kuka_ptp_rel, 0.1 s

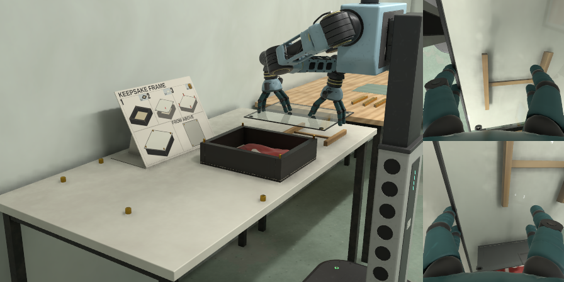R joints 66 28 -86 81 78 -85 -126, 468 -111 918, -15 0 -99, -99 0 15, 112, tips 18 -66 131, 19 66 131, -19 66 131, -19 -66 131. L joints 64 -9 -107 104 54 -89 -62, 225 -112 919, 15 0 -99, 99 0 15, 112, tips 19 66 131, 19 -66 131, -19 -66 131, -19 66 131. Torso joints 813. Base. Camera -552 1831 1446, 55 -78 -30, -82 -57 0

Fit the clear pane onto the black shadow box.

R: PTP_REL {A1 0.01, A2 0.23, A3 0.03, A4 0.34, A5 0.02, A6 -0.06, A7 0.10}
R: GRIP(100.4)
R: SET_thumb({thumb_x 1.0, thumb_y -0.2, thumb_z -0.1})
L: GRIP(100.7)
